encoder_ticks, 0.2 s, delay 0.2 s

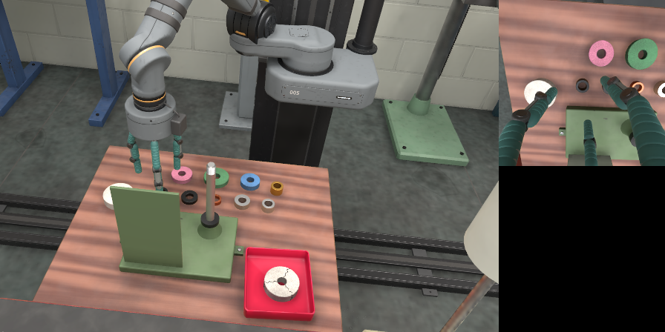R joints 86 -60 39 95 -14 54 -87, 428 -328 801, -1 1 -100, -72 70 1, 87. Torso joints 654. Base. Camera 1136 -118 1499, -74 0 -67, -7 99 8
3023,1370,2490,3133,1893,2664,1063,87,654,0,0,2048

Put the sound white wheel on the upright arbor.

2968,1530,2608,2959,1869,2725,945,87,654,0,0,2048
